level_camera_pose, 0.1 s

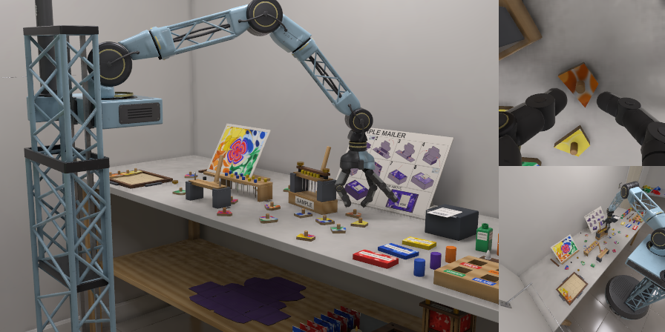R 361 527 2095, 0 100 0, 100 0 5, 32, tips 0 -28 176, 30 124 157, 0 27 178, -30 125 157. Camera 583, 0 19 98, 100 0 0
R590632774500600500600500505032t500500500i500500500m500500500r500500500

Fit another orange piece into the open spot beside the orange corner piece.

R590632774500600500600500506028t500503500m500497500
